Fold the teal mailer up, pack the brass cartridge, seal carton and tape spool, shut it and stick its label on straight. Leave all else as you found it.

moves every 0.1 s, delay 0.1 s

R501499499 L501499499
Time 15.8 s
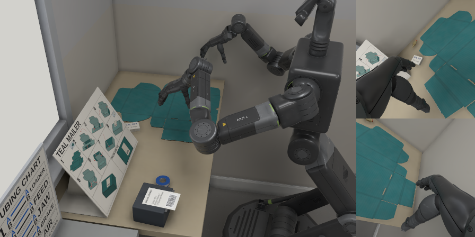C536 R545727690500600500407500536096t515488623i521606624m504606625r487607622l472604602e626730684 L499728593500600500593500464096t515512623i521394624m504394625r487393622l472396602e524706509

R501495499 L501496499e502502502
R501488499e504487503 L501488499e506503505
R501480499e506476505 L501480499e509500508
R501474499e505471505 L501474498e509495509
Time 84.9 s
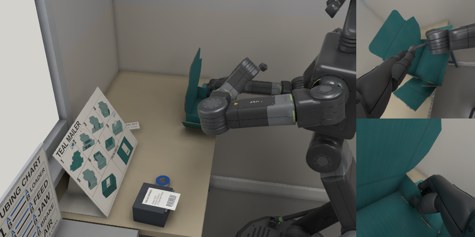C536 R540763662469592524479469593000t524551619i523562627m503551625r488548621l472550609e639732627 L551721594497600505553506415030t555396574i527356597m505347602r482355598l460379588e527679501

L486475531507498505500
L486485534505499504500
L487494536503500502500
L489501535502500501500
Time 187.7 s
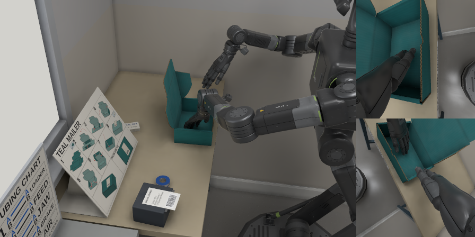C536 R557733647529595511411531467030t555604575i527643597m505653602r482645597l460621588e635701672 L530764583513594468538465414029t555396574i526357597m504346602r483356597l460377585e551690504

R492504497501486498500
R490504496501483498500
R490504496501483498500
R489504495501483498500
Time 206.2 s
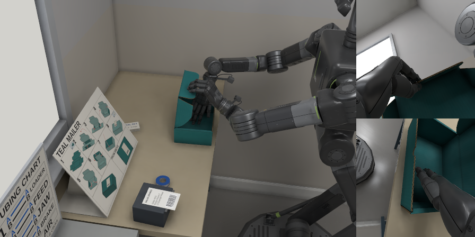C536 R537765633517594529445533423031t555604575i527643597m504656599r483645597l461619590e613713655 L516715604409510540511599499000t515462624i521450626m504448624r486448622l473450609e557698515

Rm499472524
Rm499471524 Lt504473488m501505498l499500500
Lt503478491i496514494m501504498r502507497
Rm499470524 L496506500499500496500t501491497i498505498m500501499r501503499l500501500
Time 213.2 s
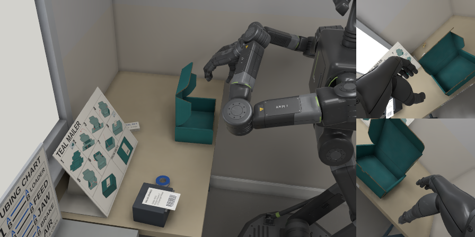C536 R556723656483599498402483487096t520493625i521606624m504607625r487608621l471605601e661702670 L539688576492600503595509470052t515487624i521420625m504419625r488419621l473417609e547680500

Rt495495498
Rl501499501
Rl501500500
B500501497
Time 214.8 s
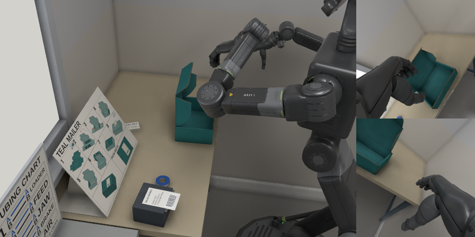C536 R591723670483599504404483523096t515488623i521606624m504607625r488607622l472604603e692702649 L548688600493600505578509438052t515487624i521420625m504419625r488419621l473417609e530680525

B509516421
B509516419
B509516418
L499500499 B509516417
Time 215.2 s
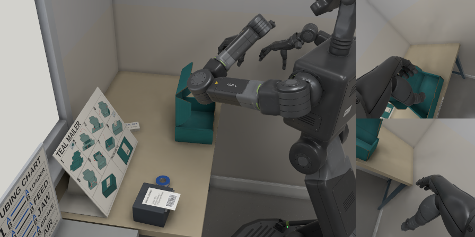C536 R617723672485599508412483545096t515488623i521606624m504607625r488607622l472604603e710702627 L558688615495600507561509421052t515487624i521420625m504419625r488419621l473417609e522680546

R500499499 B510517418
B510517418
B509516418
B508515421
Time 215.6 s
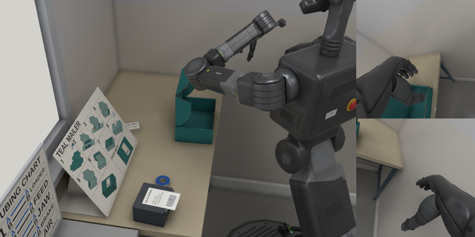C536 R644723667487599511426483566096t515488623i521606624m504607625r488607622l472604603e722702601 L572688627497600508539509408052t515487624i521420625m504419625r488419621l473417609e520680569

B508515425
B508515430
B508514432
B507513437
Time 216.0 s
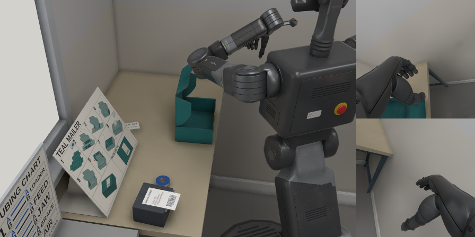C536 R668723656490599514445483582096t515488623i521606624m504607625r488607622l472604603e728702568 L589688635499600509515509402052t515487624i521420625m504419625r488419621l473417609e525680594

B506512443
B505510449
B505509455
B504508461
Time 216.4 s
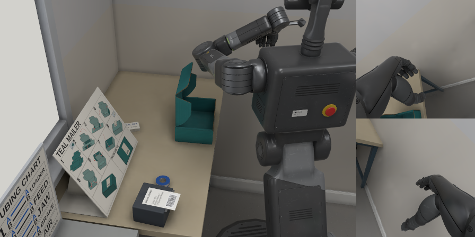C536 R681723647493599515457483589096t515488623i521606624m504607625r488607622l472604603e727702554 L599688637500600509501509400052t515487624i521420625m504419625r488419621l473417609e529680605

B503506469
B502504478
B502503485
B501502492
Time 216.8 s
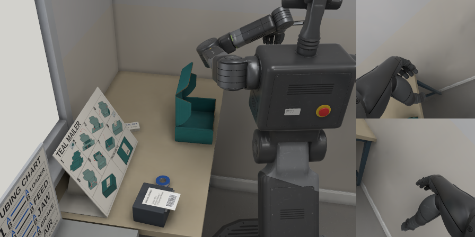C536 R688723641494599516465483592096t515488623i521606624m504607625r488607622l472604603e726702542 L605688638501600509493509401052t515487624i521420625m504419625r488419621l473417609e534680613

hold
hold
hold
hold
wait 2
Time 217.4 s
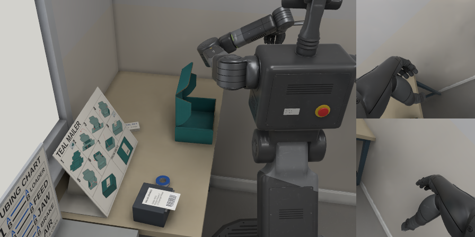C536 R688723640494599516466483592096t515488623i521606624m504607625r488607622l472604603e725702541 L606688638501600509492509401052t515487624i521420625m504419625r488419621l473417609e534680614

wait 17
L473499499500491500500t500505500i500495500m500496500r500495500l500495500e475481500
L447499499501482500500t500507500i500493500m500494500r500493500l500493500e450463497
L433498499501478500500e440459491
L433499498500478500500e448465486
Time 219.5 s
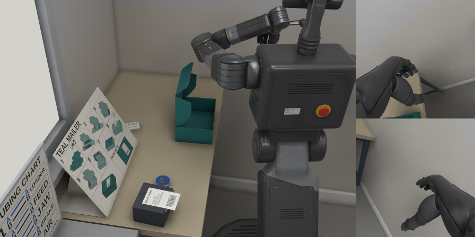C536 R689723640494599516466483592096t515488623i521606624m504607625r488607622l472604603e725702541 L596688638499600509504509401060t515491624i521415625m504416625r488415621l473412609e523673613

L437499498500478500500e454470482
L438499498501478501500e457473478
L437497498501477501500e458475474
L436499499500478501500e459476470
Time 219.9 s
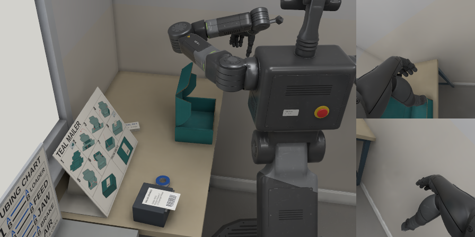C536 R688723640494599516466483592096t515488623i521606624m504607625r488607622l472604603e726702541 L568688638496599510536511407065t515493624i521413625m504413625r488412621l473410609e502659605

L436500499500478501500e462472467
L436500499500478501500e466469464
L437498499501478500500e471468462
L438499498500478500500e476473463
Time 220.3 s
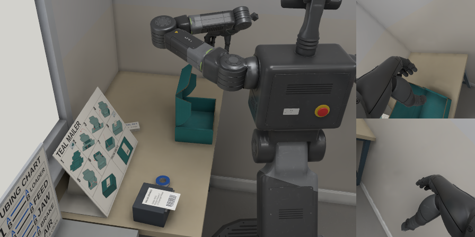C536 R688723640494599516466483592096t515488623i521606624m504607625r488607622l472604603e725702541 L541688638492599509564512424065t515493624i521413625m504413625r488412621l473410609e485648591

L438499498500478501500e480478465
L437498499500478501500e483491470
L437499500500478501500e483504474
L436499500500478502500e485508477
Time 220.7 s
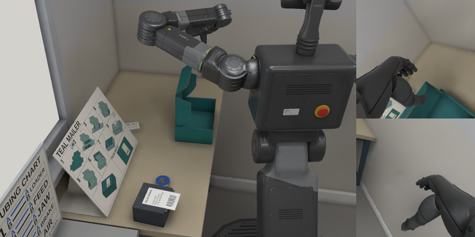C536 R688723640494599516466483592096t515488623i521606624m504607625r488607622l472604603e725702541 L514688637490599506585512449065t515493624i521413625m504413625r488412621l473410609e475639576

L437500500500478502500e488509481
L437500499501478502500e490508483
L437500499500479502500e493508488
L438499500500479501500e495506491
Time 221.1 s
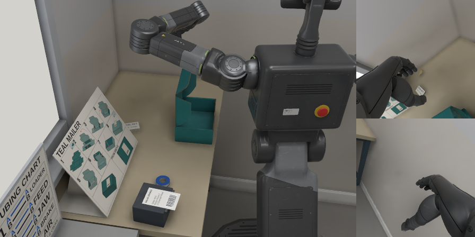C536 R688723640494599516466483592096t515488623i521606624m504607625r488607622l472604603e725702541 L486688637487599503597513480065t515493624i521413625m504413625r488412621l473410609e470643567

L438499500500478501500e498504497
L438500500500478502500e500502501
L439506499500479502500e501503504
L442513498500482501500e501505505
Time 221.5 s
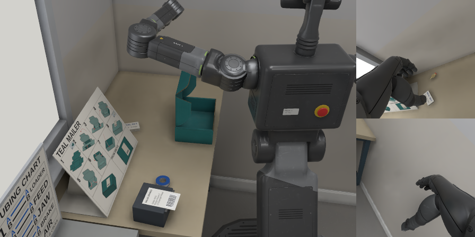C536 R688723640494599516466483592096t515488623i521606624m504607625r488607622l472604603e725702541 L459688636486599498598514512065t515493624i521413625m504413625r488412621l473410609e469645565

L449527497501487500500
L459541495501492499500
L468551493501496499500
L474556492501499498500
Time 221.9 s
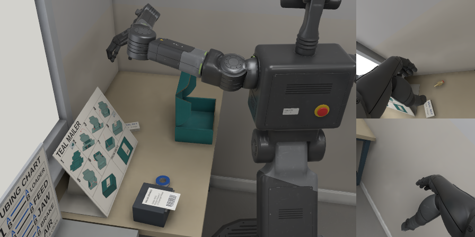C536 R688723640494599516466483592096t515488623i521606624m504607625r488607622l472604603e725702541 L437699634488599495594513532065t515493624i521413625m504413625r488412621l473410609e468649566

L479556493501500498500
L480554493502500498500
L483550494502501498500
L484548494
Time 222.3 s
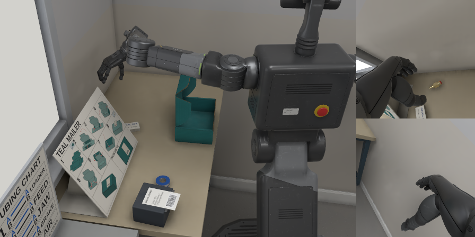C536 R688723640494599516466483592096t515488623i521606624m504607625r488607622l472604603e725702541 L427723631492600497594509534065t515493624i521413625m504413625r488412621l473410609e468657566

L486546496501501499500
L487545496e507515513
L490542496
L491536497
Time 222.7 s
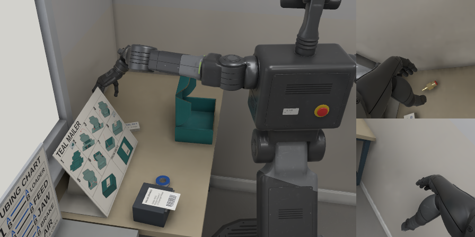C536 R688723640494599516466483592096t515488623i521606624m504607625r488607622l472604603e725702541 L420744629494600498594507533065t515493624i521413625m504413625r488412621l473410609e469664570

L495521498
hold
hold
hold
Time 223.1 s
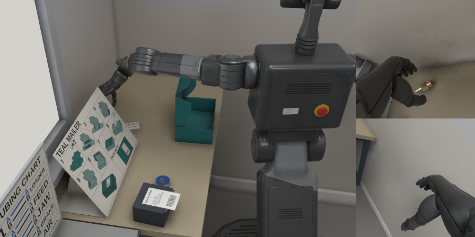C536 R688723640494599516466483592096t515488623i521606624m504607625r488607622l472604603e725702541 L417754628494600498594507533065t515493624i521413625m504413625r488412621l473410609e472670573

hold
hold
L501499500
L502499501
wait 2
